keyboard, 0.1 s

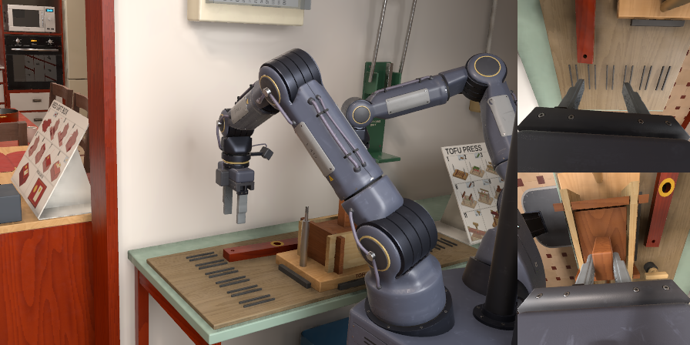R 246 417 1342, 1 100 -1, -53 1 85, 28. L -39 449 1305, 0 100 0, 47 0 -88, 64. Base. Camera 1402, 1 25 97, 100 -5 0

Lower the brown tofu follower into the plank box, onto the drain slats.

R> f2 x28
